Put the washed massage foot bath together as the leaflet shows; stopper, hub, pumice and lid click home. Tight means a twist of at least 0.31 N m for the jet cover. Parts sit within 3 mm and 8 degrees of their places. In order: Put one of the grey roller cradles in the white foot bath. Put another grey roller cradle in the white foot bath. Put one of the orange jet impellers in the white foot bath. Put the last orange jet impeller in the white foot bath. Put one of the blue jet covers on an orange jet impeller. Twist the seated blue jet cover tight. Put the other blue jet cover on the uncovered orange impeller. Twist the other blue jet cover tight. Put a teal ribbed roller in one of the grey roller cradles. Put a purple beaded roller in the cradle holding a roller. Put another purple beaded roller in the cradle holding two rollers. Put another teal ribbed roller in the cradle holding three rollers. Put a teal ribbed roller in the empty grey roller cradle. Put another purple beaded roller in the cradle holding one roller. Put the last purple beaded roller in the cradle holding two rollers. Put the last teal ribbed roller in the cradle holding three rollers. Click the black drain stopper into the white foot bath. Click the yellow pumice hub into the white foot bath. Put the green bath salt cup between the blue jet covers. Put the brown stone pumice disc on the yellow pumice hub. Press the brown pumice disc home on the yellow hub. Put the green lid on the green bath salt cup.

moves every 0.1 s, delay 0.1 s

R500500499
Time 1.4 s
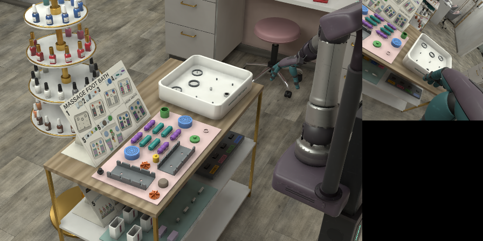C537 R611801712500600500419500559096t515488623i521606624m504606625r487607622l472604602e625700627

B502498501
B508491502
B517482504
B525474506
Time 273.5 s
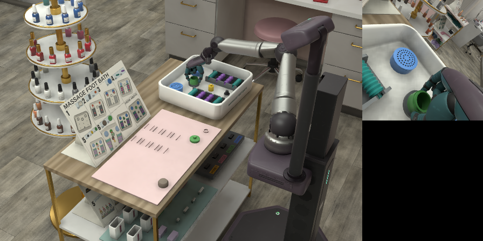C537 R518858806501600501403500522025t515518624i515572626m507545563r490543556l478542551e618791754

R500495499t500497500i500503500
R500485498t500495500i500505500
R500473494t500492500i500511500m500499505r500498503l501498503
R498465479t500496500i500508500m500499506r500497504l500499503
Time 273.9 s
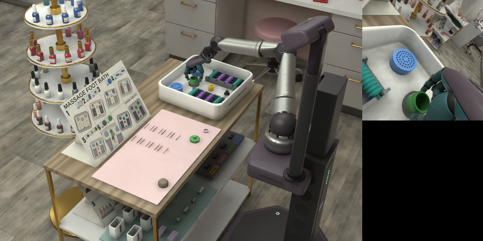C537 R518856806501600501403501522032t515514625i515576626m507545563r490543556l478542551e618790754

R495464461m500500506r500498507l500499504
R491471443m499500506l500499502e506465476
R490479433i500499500m499499505r500500504l500500502
R489488428l500500502
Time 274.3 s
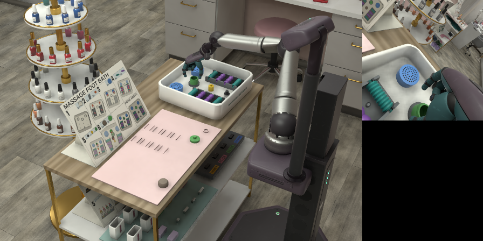C537 R516845794501600502403500523037t515511625i515583626m506544572r490540564l478540556e619782748

R489493426r500500502
R489497425499500500500m500500501l500500502
R490499425l501500501e494470469
R490499425
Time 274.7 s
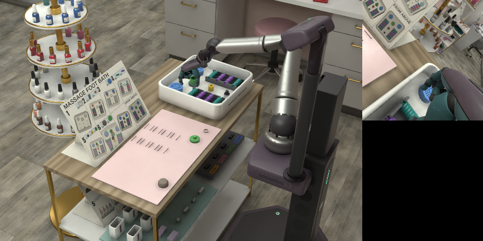C537 R511843771501600502403500523036t515511625i515582626m506543574r490540566l478540558e619770738

R490500426l501499501
R489500426
R489500426
R489500425
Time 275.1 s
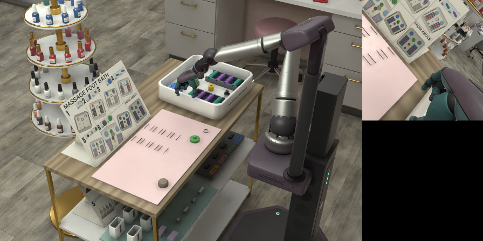C537 R507843747501600501403500523036t515511625i515582626m506543574r490540566l479539559e615760727

R489500425l500500501
R490500426
R490501426e482483459
R490501426e483486461
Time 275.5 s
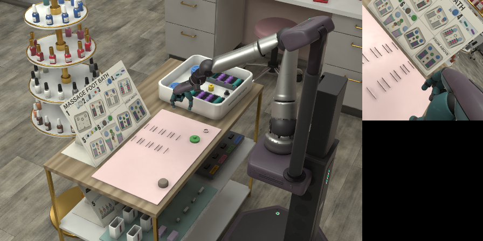C537 R502843724501600501403501523036t515511625i515582626m506543574r490540566l479539560e608752712

R489501426e482489463
R490501426e482491465
R490501427499499501500e482494470
R490502427e480496476
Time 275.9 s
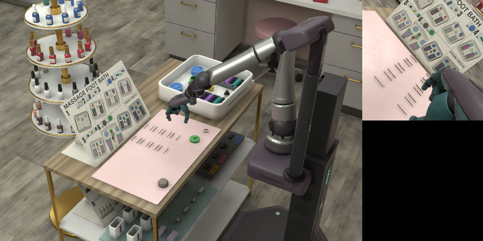C537 R498844703501600501403501523036t515511625i515582626m506543574r490540566l478539560e602748700

R490503427e477499483
R489503426e472502489
R489504426e468505493
R489504426e463507494
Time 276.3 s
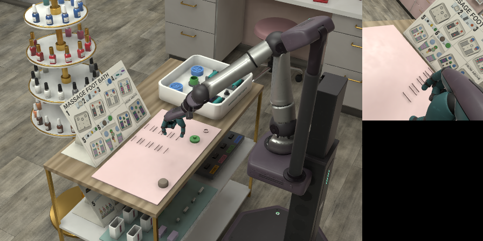C537 R494845677501600500402500522036t515511625i515582626m506543574r490540566l478539560e595747694

R490505427e458510493
R490507427
R490509427
R490512429
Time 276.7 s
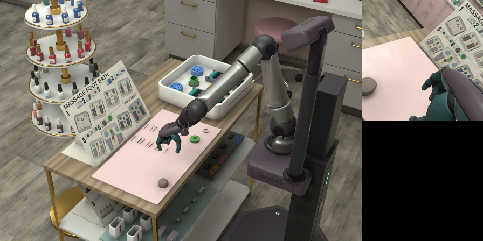C537 R489847653500600500402500522036t515511625i515582626m506543574r490540566l478539560e582750692

R491515432
R493519445
R496520459
R498515476
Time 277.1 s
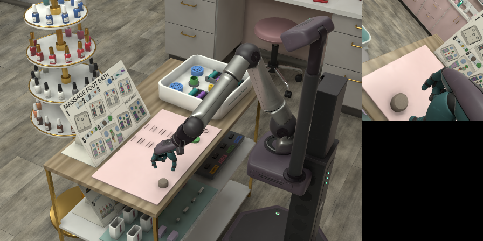C537 R485852633500600500402500522036t515511625i515582626m506543574r490540566l478539560e567755686

hold
hold
hold
hold
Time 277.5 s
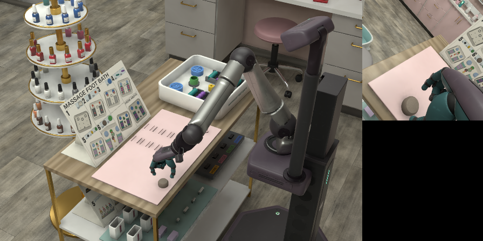C537 R484855628500600500402500522036t515511625i515582626m506543574r490540566l478539560e562758683

hold
hold
R502499502
hold
R502499502
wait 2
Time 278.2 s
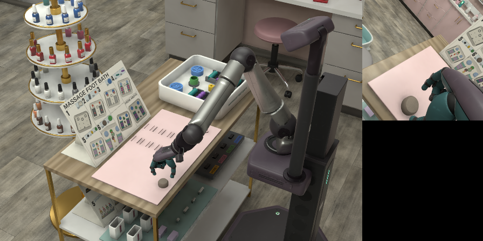C537 R485855629500600500402500522036t515511625i515582626m506543574r490540566l478539560e562758683

R501507501e494504501
R501515501e490507500
R501522500
R501525500
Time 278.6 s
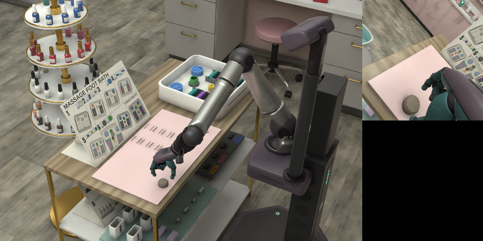C537 R485858629500600500402500522036t515511625i515582626m506543574r490540566l478539560e561759683

R502523500
R502519501
R502512500
hold
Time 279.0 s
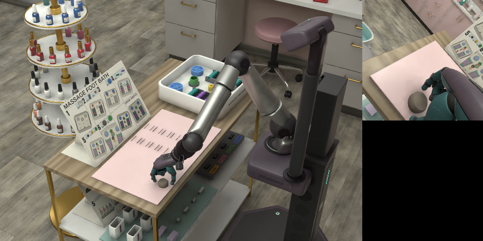C537 R485866629500600500402500522036t515511625i515582626m506543574r490540566l478539560e557761682

hold
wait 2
R501499501t500505500i500496500
hold
Ri500495500
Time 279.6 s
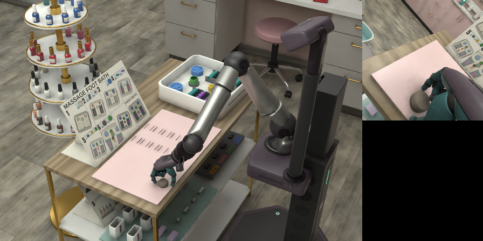C537 R485867629500600500402500522035t515512625i515581626m506543574r490540566l478539560e556762682

Rt500504500i500494500
Rt500504500i500494500
Rt500504500i500493500
Rt500504500i500493500
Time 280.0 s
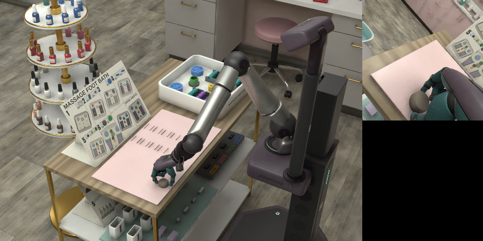C537 R485867629500600500402500522026t515518625i515574626m506543574r490540566l478539560e556762682

Rt500501499i500497499
Rt501515497i502485496m500500498r500500499l500500498
Rt502529492i504472490m500500497r500500497
Rt503538488i505465486m500500497l501500497
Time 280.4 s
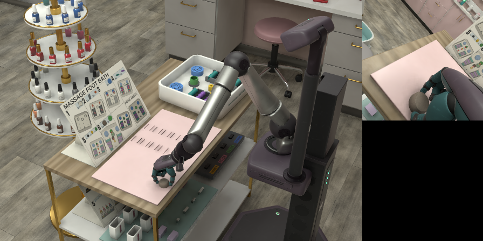C537 R485867629500600500402500522023t515519624i515571625m506543574r490540566l478539559e556762682

Rm500500497r500500497
R501492501t504533489i504468488m500500497r500500497l501501498
R502478503t505525493i500475492m500500497r500500497l501501498
R505465514t506516497i499483496m500500497r500500497l500500498
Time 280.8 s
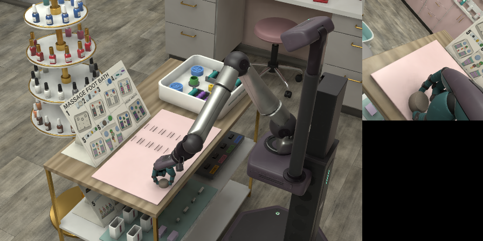C537 R485866629500600500402500522021t512521624i518570625m506543569r490540562l479540556e556762682

R510458531m500500497r500501497l500500498
R516460548t502517496m500500497l500500498e551474525
R519466560m500500497r500501497l500501498e558474524
R522474567e562476519
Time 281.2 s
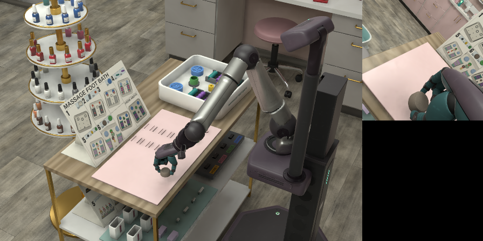C537 R487855637500600500402500522022t517520624i515570626m506543566r490541559l479540553e567755686

R522480570m500501498r500501498l500501498
R523484572t500517496
R523487572m500502499r500502499
R524489573
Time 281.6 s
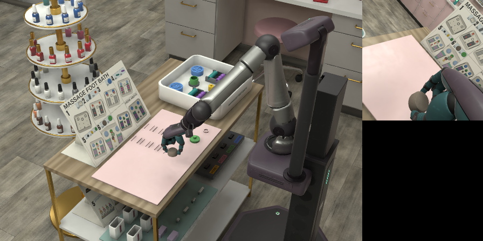C537 R494847658500600500402500522022t516520624i514571626m506544563r490542556l478542551e588748690

R523491573
R523492573
R522493571500501500500
R522494570t501521495i503479494
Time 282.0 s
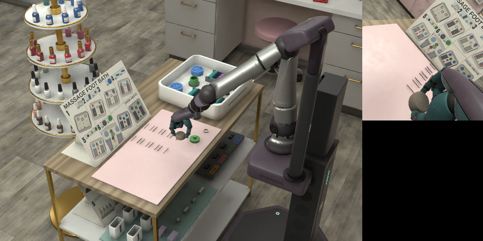C537 R502845681500600500402500522023t516520624i514570626m506545562r490543556l478542551e604745684

R522495571
R522495572
R523495573t501518496i503481495
R523496574
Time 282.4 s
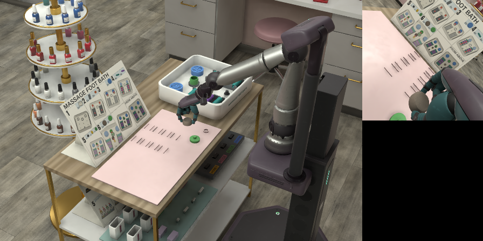C537 R510843703501600500403501523023t515520624i514570625m506545562r490543556l478542551e608744677

R523497574t502522494i504478493
R523498574t502526493i504474491e500502531
R524499574t503530491i505471489
R524498574t503534489i506468488
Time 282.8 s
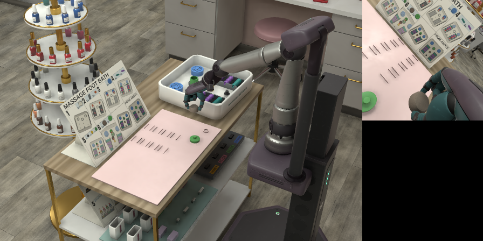C537 R517842726500600499403500523022t515520624i514570625m506545562r490543556l478542551e608744682

R524499574t503530491i505472490
R524499574t502525494i504477493
R524500573t501519496i503483496
R524501573i502482495
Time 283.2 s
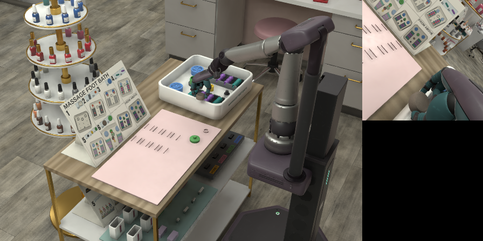C537 R525842750500600499403500522022t515520624i515570625m506545562r490543556l478542551e610746696

R524503573t502521495i503480494
R523505573t502519496i503482495
R523509572t502523494i503478493
R521515564t502527493i503475492
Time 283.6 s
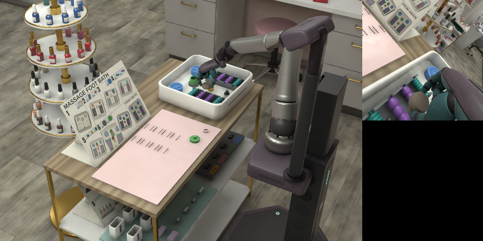C537 R533842773500600499403500522023t515520624i515570625m506545562r490543556l478542551e612751711

R516521549t503531491i504472490
R510522531t504534489i506469488
R506515515t504537487i506465486
R503507506t503531490i505471489
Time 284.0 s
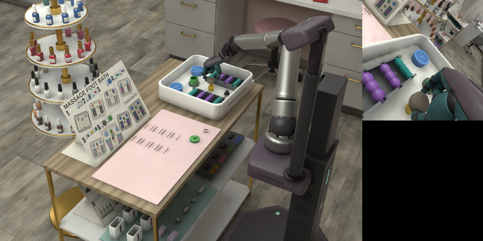C537 R539848791500600499403500522022t515520624i514570625m506545562r490543556l478542551e614758724

Rt502523494i504478493m500500499r499501499l500501499
Rt501517497i502484496
hold
Rm500500501l501500500
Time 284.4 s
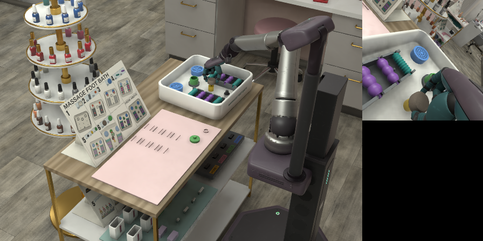C537 R540850793500600500403500522023t515520624i515570625m506545562r490544555l478542550e614760726

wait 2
R500499498
hold
R499499498
R500499498
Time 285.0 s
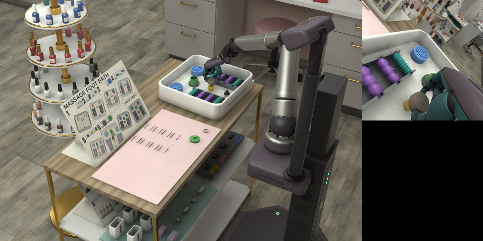C537 R540850792500600500403500523023t515520625i515570625m506546562r490544555l478543550e614759726

hold
hold
hold
R500501499
R499502499501500501500
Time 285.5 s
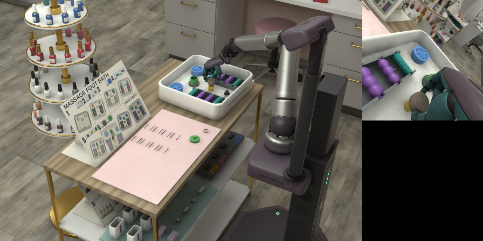C537 R540850792500600500403500523023t515520625i515570625m506546562r490544555l478543550e614759726

R499504499
R500504499
R500505499
R500505500
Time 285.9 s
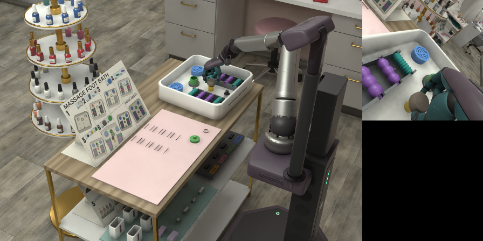C537 R539852792500600500403499523023t515520625i515570625m506546562r490544555l478543550e614760726

R500505500
R501505499
R501505499
R501505499
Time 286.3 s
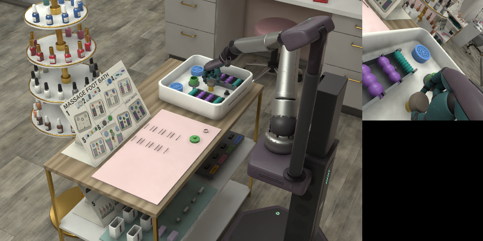C537 R539854792500600500403499523023t515520625i515570625m506546562r490544555l478543550e614760727

hold
hold
Rt502520495i503483495r500500501l500499501
Rt503524494i504479494
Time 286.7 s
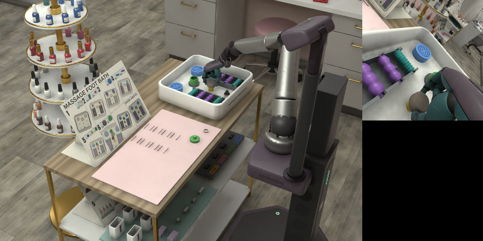C537 R539854792499600501403499523023t515520625i515570625m506546562r490544555l478542550e615761728

Rt503527492i504475492
Rt503530491i504471490
R500501499t504535488i505466487
R500503499t504536487i505465486
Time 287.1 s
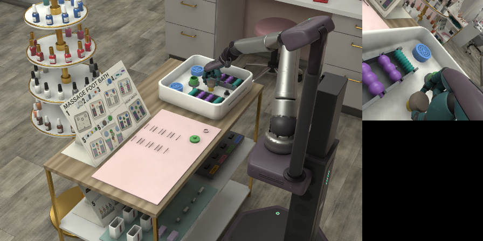C537 R539855792500600501403499523022t515521624i515570625m506546563r490544556l478542551e615761728

R500505499
R500507499i506465486
R500509498
R500511498
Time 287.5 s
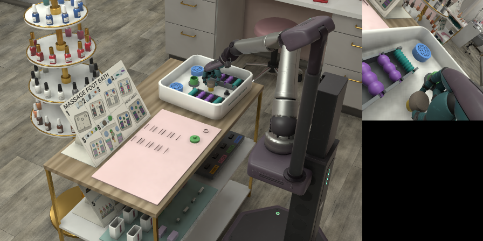C537 R539855792499600501403499523021t514521624i517570625m506546563r490544556l478542551e615761728

R500511499
R500511499
hold
hold
R500506499t506535487
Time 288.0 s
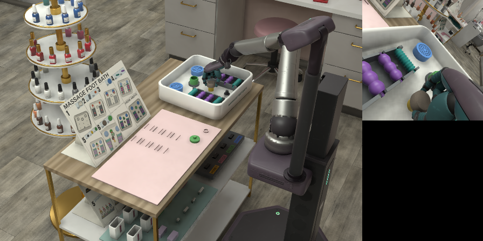C537 R539856792499600501403499523020t514522624i516569625m506546563r490544556l478542551e615762729

R500502499
R500499498
R500496498
R500495498
R500495498
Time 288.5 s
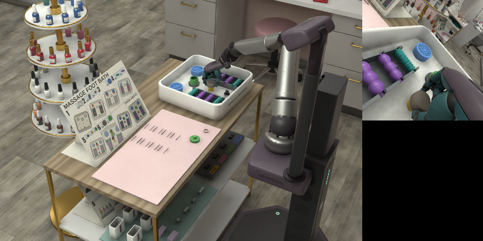C537 R539856792499600501403499523020t515522624i516569625m506546563r490544556l478542551e615761729

hold
hold
hold
R500500499
R500502499
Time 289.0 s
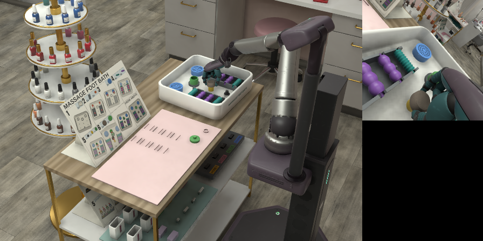C537 R539855792500600500403499523020t515522624i516569625m506546563r490544556l478542551e615761728

R500504499
R500506499
R500506498
R500507498
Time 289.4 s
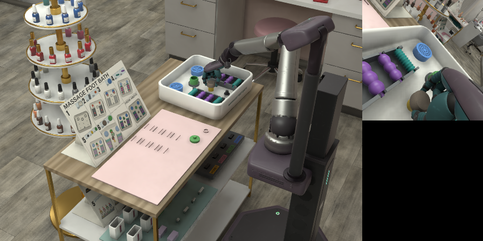C537 R539856793499600501403499522020t515522624i516569625m506546563r490544556l478542551e615761729

R500509498
R500510498
R500510498
Rt506535487
